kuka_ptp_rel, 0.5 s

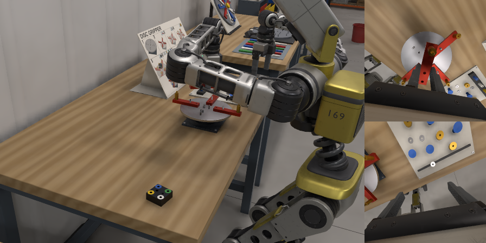R joints 114 72 -95 127 -73 100 -124, 326 -277 162, 0 0 -100, 0 -100 0, 110. L joints 98 15 -82 93 -81 100 -54, 410 5 161, 0 0 -100, 73 -69 0, 24. Torso joints 337. Base. Camera -246 1131 662, 50 -74 -45, -81 -58 5

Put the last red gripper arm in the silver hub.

L: GRIP(0.0)
SET_base({forward 0.0, left 0.0, turn_left 11.36})
